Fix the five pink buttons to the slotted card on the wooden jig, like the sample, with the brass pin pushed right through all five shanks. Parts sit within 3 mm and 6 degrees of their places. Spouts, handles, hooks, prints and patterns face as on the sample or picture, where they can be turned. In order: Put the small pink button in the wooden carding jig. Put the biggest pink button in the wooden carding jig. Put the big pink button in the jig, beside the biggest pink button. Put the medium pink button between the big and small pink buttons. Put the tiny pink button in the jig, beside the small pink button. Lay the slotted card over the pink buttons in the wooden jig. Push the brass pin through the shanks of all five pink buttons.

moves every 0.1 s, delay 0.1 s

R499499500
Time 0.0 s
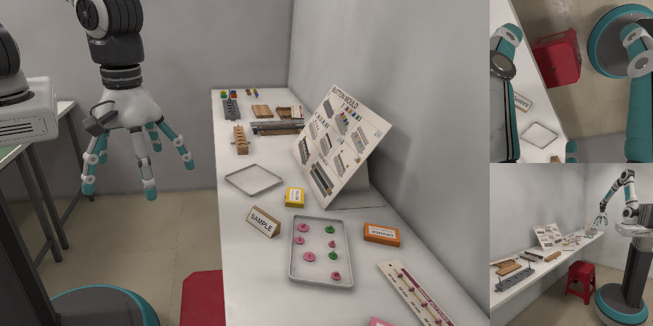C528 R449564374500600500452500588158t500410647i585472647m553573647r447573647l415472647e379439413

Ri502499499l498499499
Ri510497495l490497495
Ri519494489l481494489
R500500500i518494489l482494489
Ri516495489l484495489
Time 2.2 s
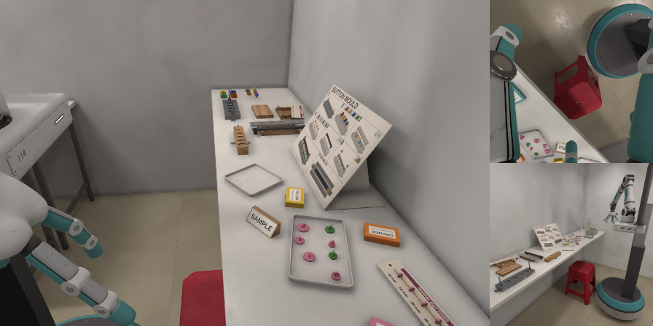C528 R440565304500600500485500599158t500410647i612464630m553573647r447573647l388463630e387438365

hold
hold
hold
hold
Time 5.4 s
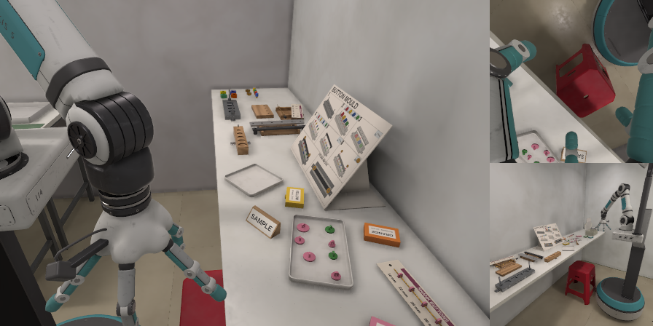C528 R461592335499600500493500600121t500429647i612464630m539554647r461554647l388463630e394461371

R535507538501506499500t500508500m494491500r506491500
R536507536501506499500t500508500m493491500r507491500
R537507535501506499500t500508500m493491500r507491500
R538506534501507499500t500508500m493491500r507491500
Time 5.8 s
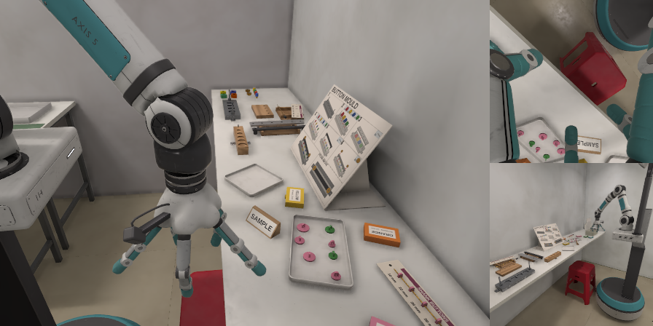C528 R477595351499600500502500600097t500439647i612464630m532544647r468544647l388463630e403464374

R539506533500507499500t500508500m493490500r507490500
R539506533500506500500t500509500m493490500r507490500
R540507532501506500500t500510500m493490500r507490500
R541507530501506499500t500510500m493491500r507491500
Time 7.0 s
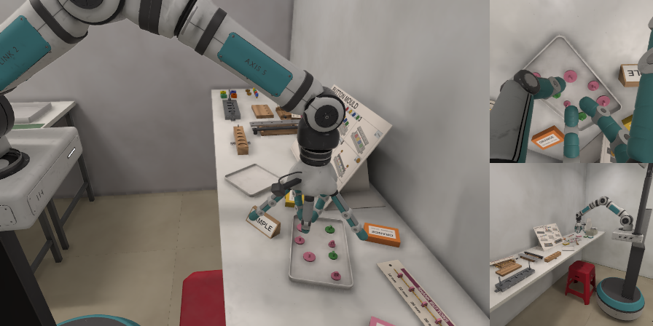C528 R535605389499600500527501596021t500479647i612464630m510514647r490514647l388463630e443497387

R529503511t500505497i499500500m496494497r504494497l501500500
R522502508501501499500t500501500i501500499m500499500r501499500l499500499
R512501504t500501500m500499500r500499500
Rt500505498i502500499m497497498r502497498l498500499
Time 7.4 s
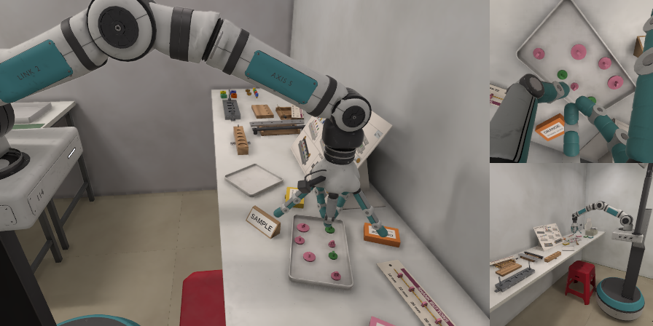C528 R545606393500600500528500596015t500482646i610464632m508511646r492511646l390464632e449508388

Rt500511494i498501502m494492494r506492494l502501502
Ri494502505l506502505
R499499499500500500500t500505498i494502505m496496497r504496497l506502505
Rt500500501i494502505m497499499r503499499l506502505
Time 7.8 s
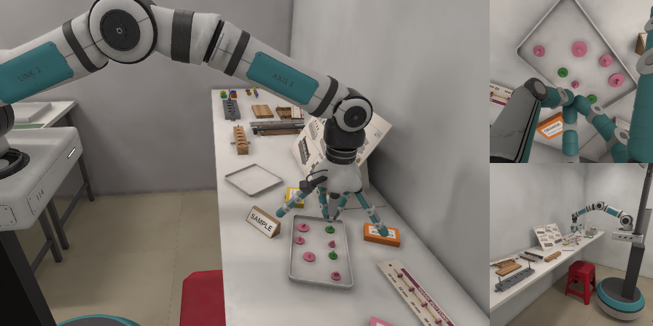C528 R545606393500600500528500596000t500492641i607465634m506505642r494505643l393465634e449507388

R500501497500502500500t500491506i507498494m503507504r497507504l493498494
R501503492500505500500t500492504i508497493m502506503r498506503l492497493
R502506488500511500500t500495503i505498496m502506503r498506503l495498496
R502506488500518500500i503499497l497499497
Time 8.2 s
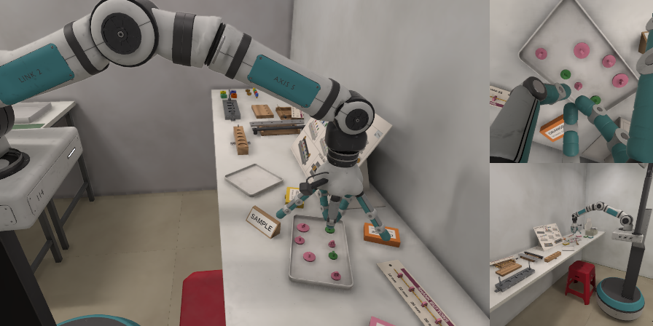C528 R546607391500600500533500594012t500484646i611464631m508510645r492510645l389464631e450509388

R502506488500523500500
R502506488500526499500
R502507488500528499500
R502506488500529500500
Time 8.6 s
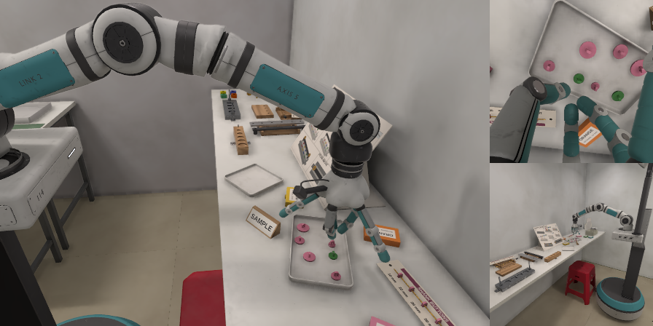C528 R547610386500600500564500577015t500484646i612464629m509512646r491512646l388464629e451511386

R502506488500528500500
R502507488500528500500
R502507488500528500500
R502507488500528500500
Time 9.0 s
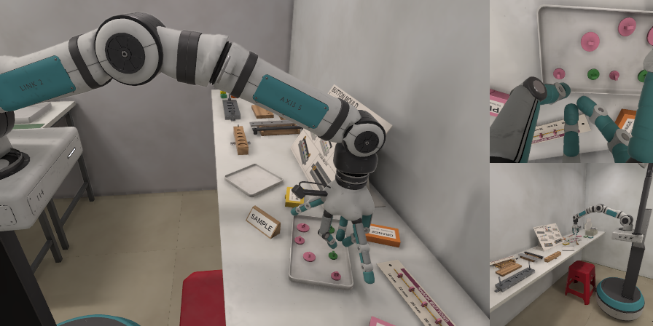C528 R548614381500600500590500544015t500484646i613464629m509512646r491512646l387464629e452515383

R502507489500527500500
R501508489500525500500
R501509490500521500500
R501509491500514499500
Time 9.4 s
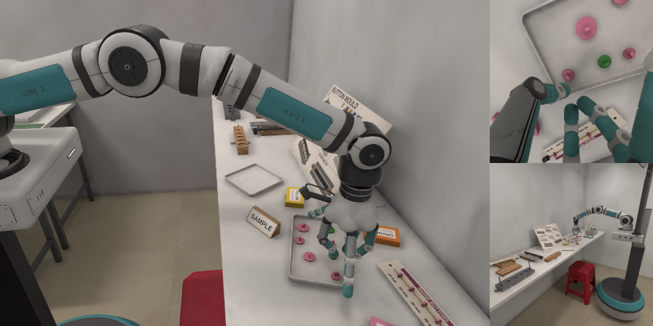C528 R549617376499600500600501506015t500484646i613464629m509512646r491512646l387464629e454519381

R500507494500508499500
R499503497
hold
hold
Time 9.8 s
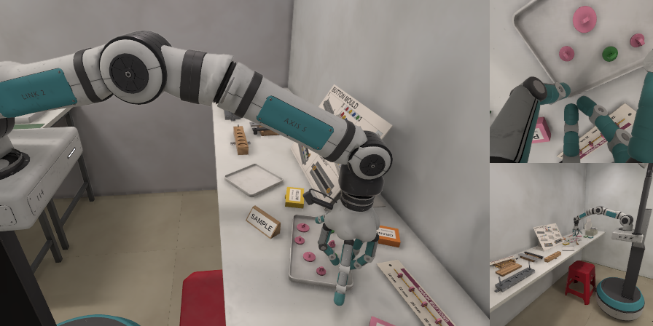C528 R550620374500600500600500496015t500484646i613464629m509512646r491512646l387464629e454521380

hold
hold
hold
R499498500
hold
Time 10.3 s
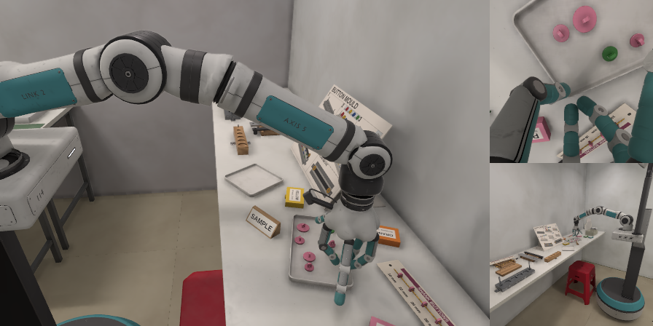C528 R550620374500600500600500496015t500484646i613464629m509512646r491512646l387464629e454521380

hold
R498499499
hold
R495496503500499500500
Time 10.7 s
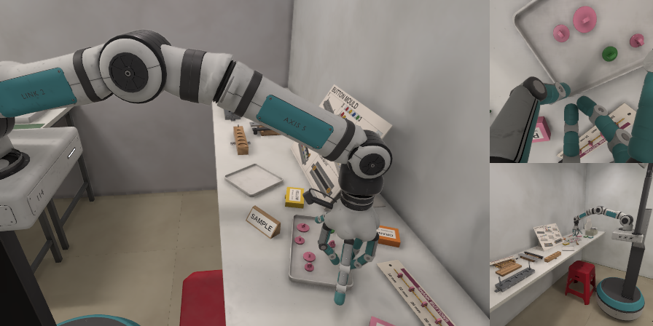C528 R550620374500600500600500496015t500484646i613464629m509512646r491512646l387464629e454521380

R489491510500497500500
R482485516500494500500
R476480520500490500500
R474479523500488500500
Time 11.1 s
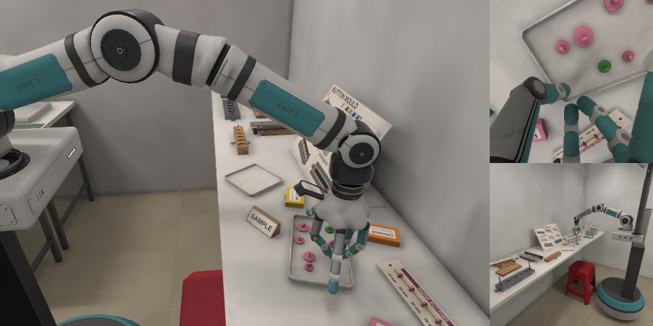C528 R543615380500600500600500505015t500484646i613464629m509512646r491512647l387464629e450509383

R474479524500488500500
R476481521500489501500
R480484517500492501500
R487490511500496501500
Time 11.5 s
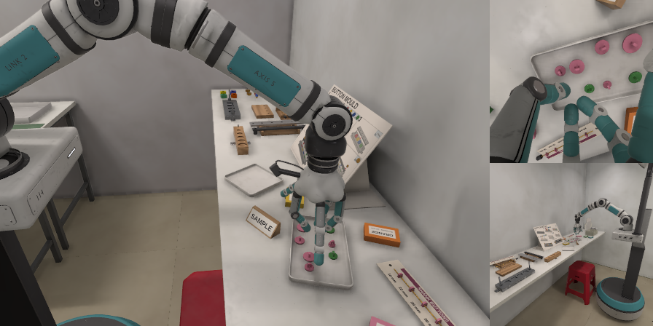C528 R534608389500600500598500520015t500484646i613464629m509512646r491512647l387464629e444498386

hold
R498499500
R499499499501500500500
hold
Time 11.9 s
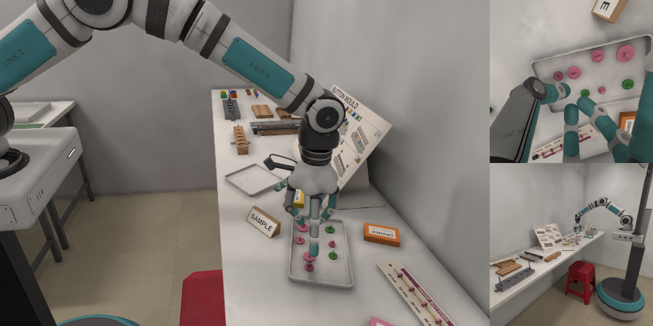C528 R532606391500600500598500522015t500484646i613464629m509512646r491512647l387464629e442495388

R499499499
R501503495500502500500
R503510489500505500500
R505518483500509500500
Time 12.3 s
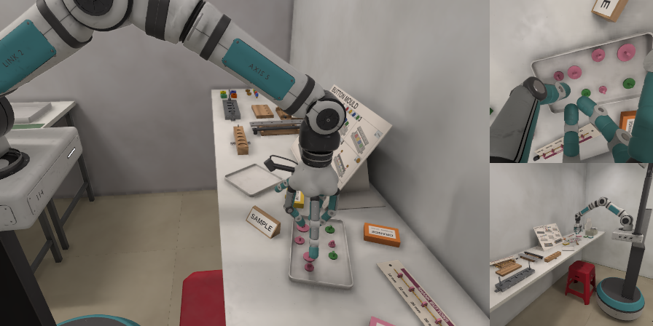C528 R533608389500600500598500518015t500484646i613464629m509512646r491512647l387464629e443497387

R506523480500513500500
R506524480500514500500
R504522485500511499500
R502515491500507499500
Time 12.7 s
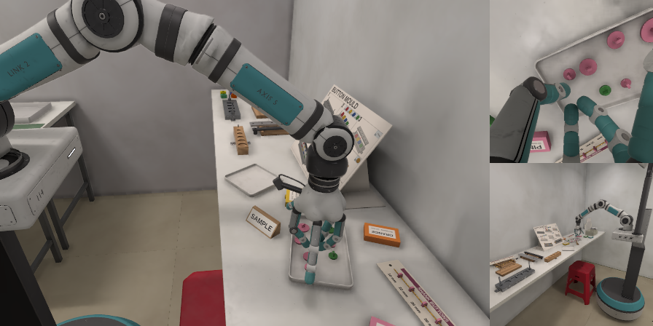C528 R535617382499600500600501502015t500484646i613464629m509512646r491512647l387464629e447502384

R500506496
hold
R499499500
hold
R498504501500499500500
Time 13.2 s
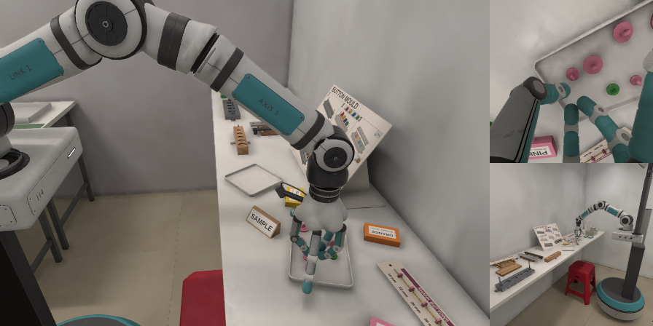C528 R536620380500600500600500498015t500484646i613464629m509512646r491512647l387464629e448505383

R495512504500497500500
R494518505500496500500
R497519503
R498517501500499500500
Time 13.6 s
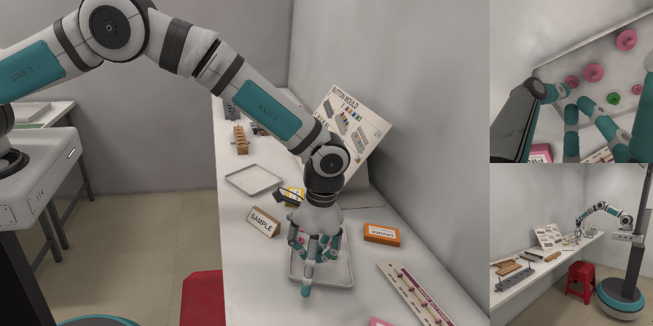C528 R535625382500600500600500501015t500484646i613464629m509512646r491512647l387464629e449506383

R499514500
R499508499
R499503499
hold
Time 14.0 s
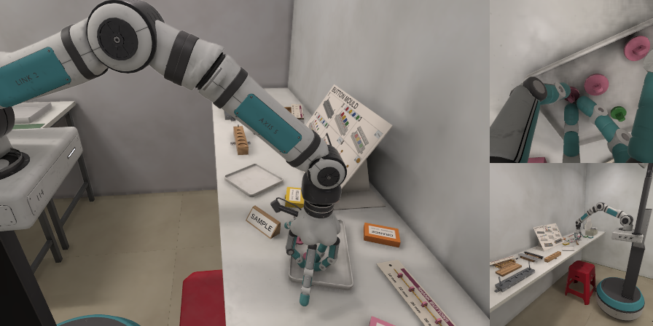C528 R534631382500600500600500502015t500484646i613464629m509512646r491512647l387464629e450510384

hold
Rt500501500m499499500r501499500
Rt500504500m497496500r503496500
Rt500504500
Rt500504500m497496500r503496500
Rt500499500m496495500r503495500
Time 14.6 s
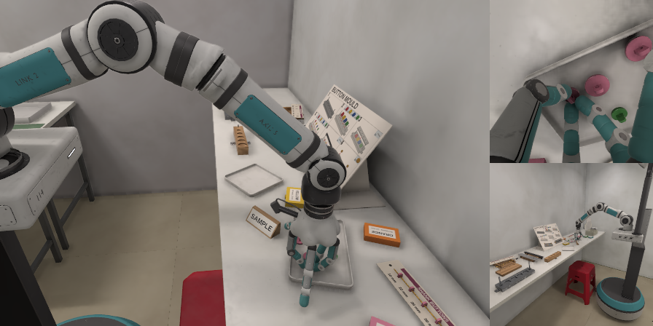C528 R534631382500600500600500502009t500487647i613464629m507510647r493510647l387464629e450510383

Rt500502499m499498499r501498499
Rt500503498i497501502m498498498r502498498l503501502
Ri496501504m499500498r501500498l504501504
Ri495501504l505501504
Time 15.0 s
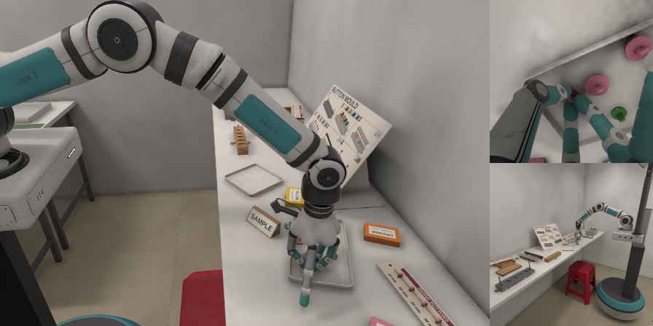C528 R534631382500600500600500502007t500487647i611464631m506508647r493508647l389464631e450510383

Rm499499499
hold
Ri498501501l502501501
hold
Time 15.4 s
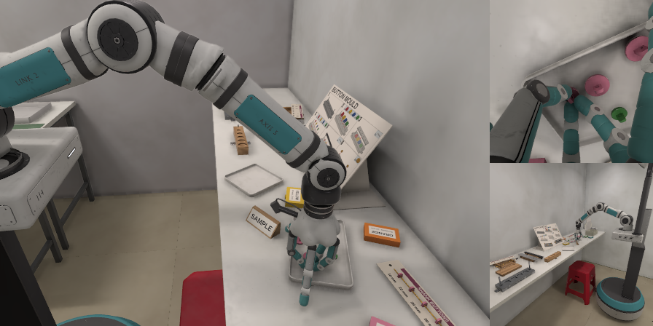C528 R534631382500600500600500502007t500487646i606465634m507509647r493509647l394465634e450510383

R499496499
R499492499
R499490499
R499489500
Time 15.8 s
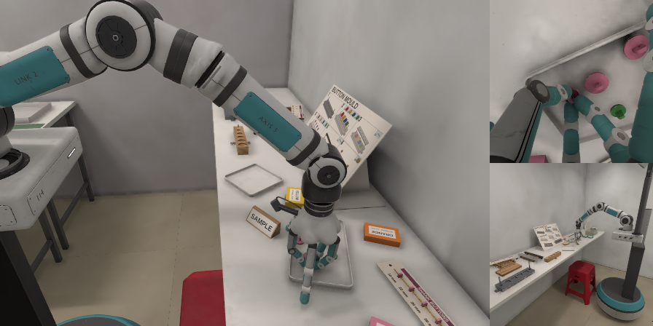C528 R534629382500600500600500502008t500487646i605466635m507509647r493509647l395466635e450509383

R499485502
R498481505
R495478512
R493476522
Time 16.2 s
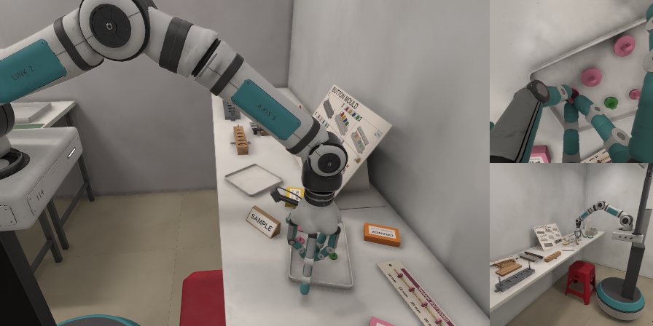C528 R534622384500600500600500502008t500487646i605466635m507509647r493509647l395466635e447504385

R490479534500499500500
R487483542
R486488548
R485491550500499501500
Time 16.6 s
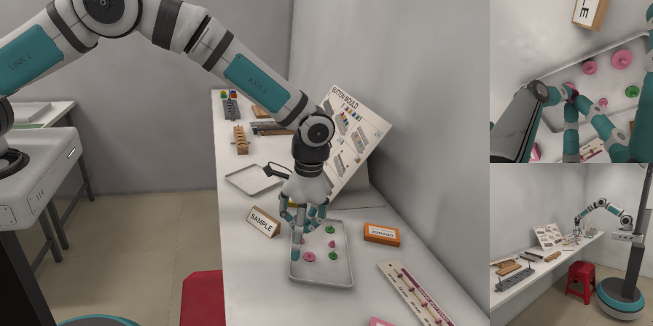C528 R530615399500600500600500503008t500487646i605466635m507509647r493509647l395466635e444498390

R485495550
R485497550501499500500
R485498550501498500500
R485497550
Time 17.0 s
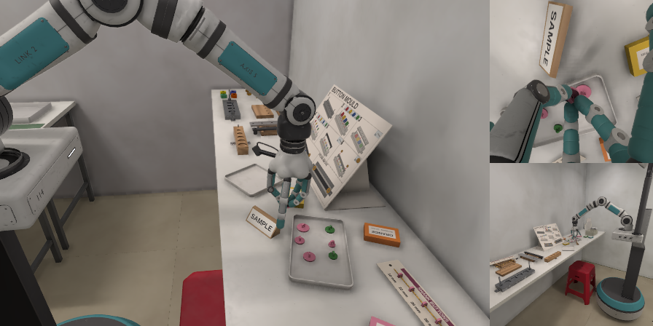C528 R524613421500600500600500504008t500487646i605466635m507509647r493509647l395466635e441495400

R485497550500499500500
R485497550500499500500
R485498550501498500500
R486498550
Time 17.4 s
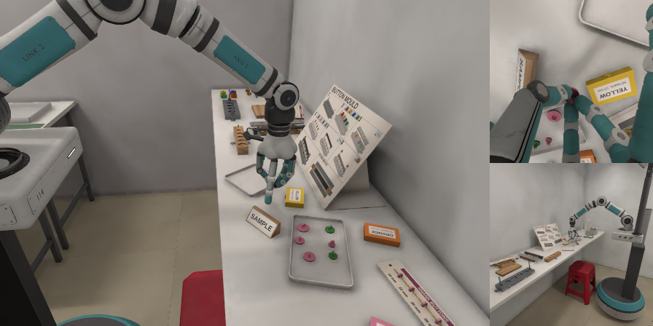C528 R517612446500600500600500507008t500487646i605466635m507509647r493509647l395466635e437495413

R485497550
R485497550500499500500
R485497550
R485498550501498500500
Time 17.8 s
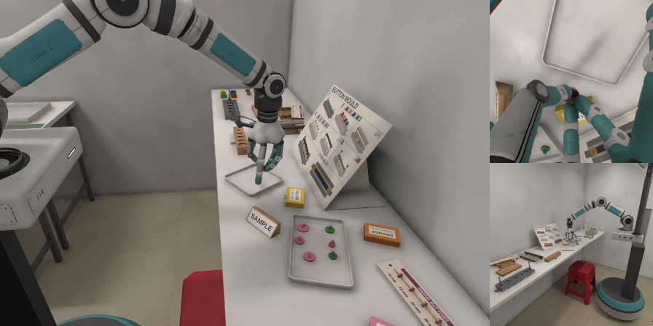C528 R511612468500600499600501508008t500487646i605466635m507509647r493509647l395466635e434499423

R485497550
R485497549
R485497549
R486498549500499500500m499497499r501498499
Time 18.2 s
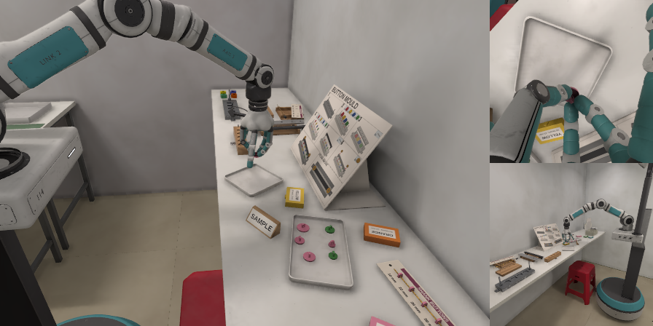C528 R506611487499600500600501510008t500487646i605466635m507509647r493509647l395466635e432503431

R487497545
R488498538
R490497530
R493498523
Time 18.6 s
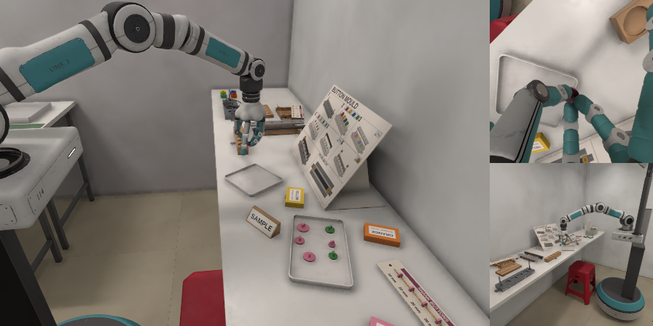C528 R500611506499600499599501510007t500487646i605466635m507508647r493509647l395466635e430512440

R496498512
R498499503
hold
hold
hold
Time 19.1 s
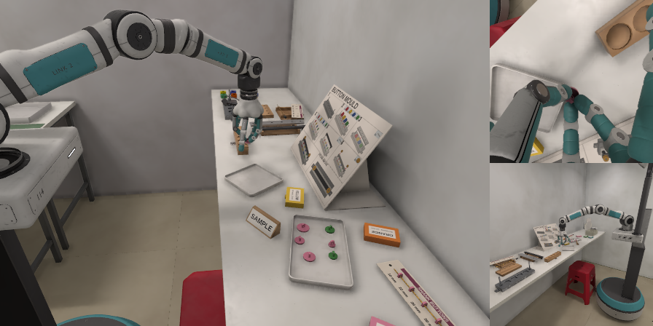C528 R499611511499600500599501510007t500487646i605466635m507508647r493509647l395466635e429516443

hold
R499498498
R499498497
hold
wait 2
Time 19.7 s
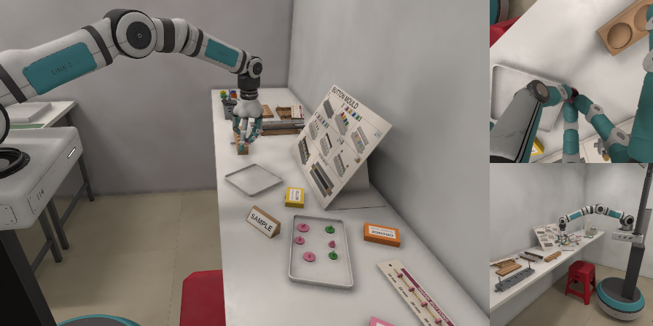C528 R499610510499600500599501511007t500487646i605466635m507508647r493509647l395466635e429516443

B500503500
B500512500
B501524500
B501536500
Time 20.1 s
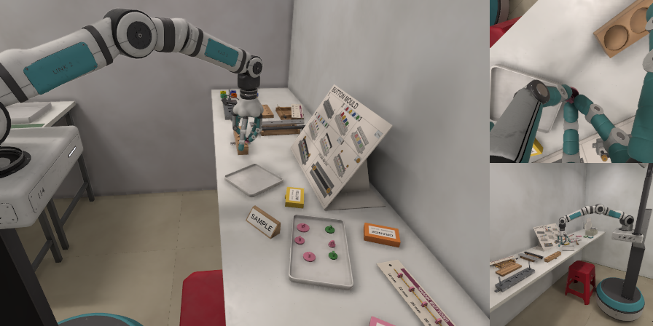C528 R499610515499600500599501510007t500487646i605466635m507508647r493509647l395466635e429516448

B502545500
R499499500500500499500 B502552500
B502556500
B502556499
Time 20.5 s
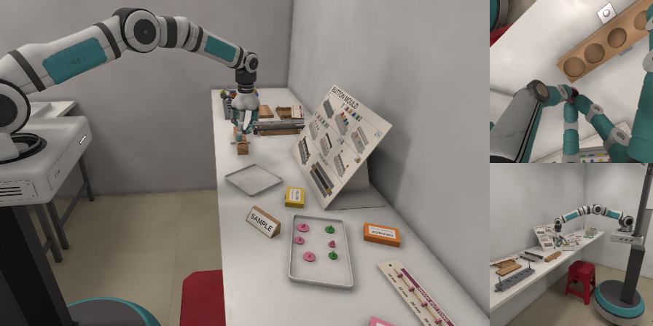C528 R496611537500600500599500510007t500487646i605466635m507508647r493509647l395466635e426515469

Rm498498498 B502554499
B501548500
B501539500
B501529500
